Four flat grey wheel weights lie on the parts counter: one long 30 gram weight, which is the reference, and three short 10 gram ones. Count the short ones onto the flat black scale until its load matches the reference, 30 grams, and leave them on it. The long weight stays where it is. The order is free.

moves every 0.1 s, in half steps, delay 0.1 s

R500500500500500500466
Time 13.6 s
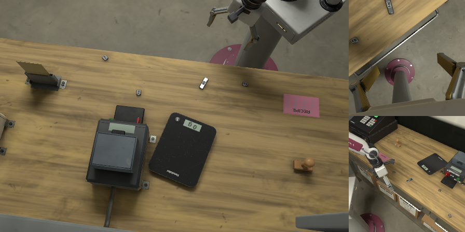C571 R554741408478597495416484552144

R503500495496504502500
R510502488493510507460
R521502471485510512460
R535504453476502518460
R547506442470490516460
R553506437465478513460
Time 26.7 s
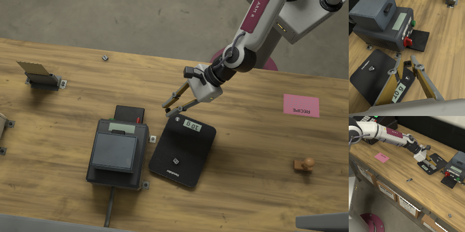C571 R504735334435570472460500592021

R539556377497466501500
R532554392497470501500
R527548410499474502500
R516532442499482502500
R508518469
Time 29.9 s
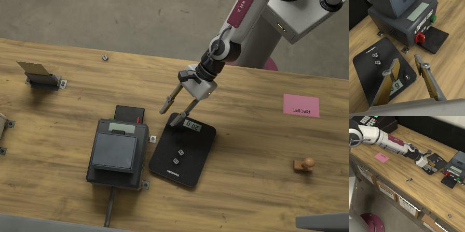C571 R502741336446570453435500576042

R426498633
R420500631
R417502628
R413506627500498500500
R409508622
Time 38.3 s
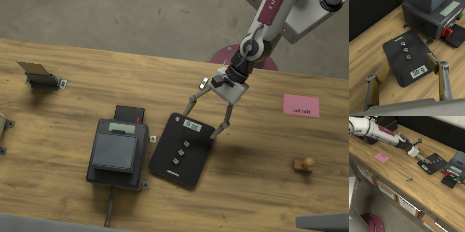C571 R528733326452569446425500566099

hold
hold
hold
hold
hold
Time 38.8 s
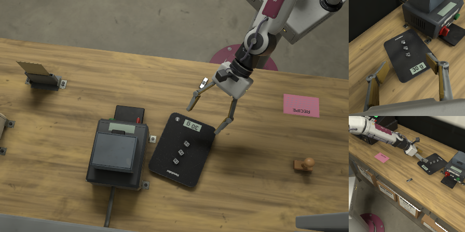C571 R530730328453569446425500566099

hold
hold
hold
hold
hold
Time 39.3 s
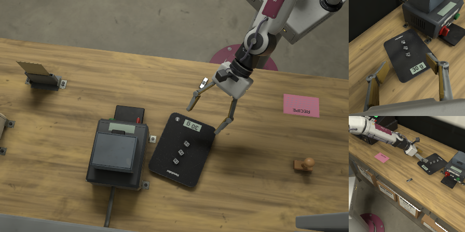C571 R530730328453569446425500566099

hold
hold
hold
hold
hold
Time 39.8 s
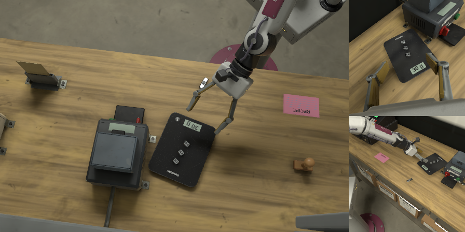C571 R530730328453569446425500566099

done
